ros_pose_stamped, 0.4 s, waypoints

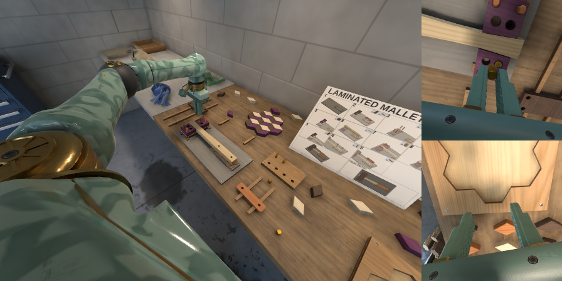R 372 -416 147, 0 0 -100, 100 0 0, 48. L 531 503 126, -1 0 -100, 15 99 0, 13. Base. Camera 119 54 553, 52 46 -72, 67 -75 0
right_pose: {position: {x: 0.3716, y: -0.4156, z: 0.1470}, orientation: {x: 0.707, y: 0.707, z: -0.002, w: 0.001}}
right_gripper: {position: 0.0479}
left_pose: {position: {x: 0.5308, y: 0.5029, z: 0.1261}, orientation: {x: -0.075, y: -0.997, z: -0.001, w: 0.004}}
left_gripper: {position: 0.0125}
base: {forward: 0.0000, left: 0.0000, turn_left: 0.000}

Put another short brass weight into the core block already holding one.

right_pose: {position: {x: 0.3718, y: -0.4156, z: 0.1469}, orientation: {x: 0.707, y: 0.707, z: -0.002, w: 0.001}}
left_pose: {position: {x: 0.5308, y: 0.5034, z: 0.1192}, orientation: {x: -0.076, y: -0.997, z: -0.003, w: 0.004}}
left_gripper: {position: 0.0000}
base: {forward: 0.0000, left: 0.0001, turn_left: 0.000}
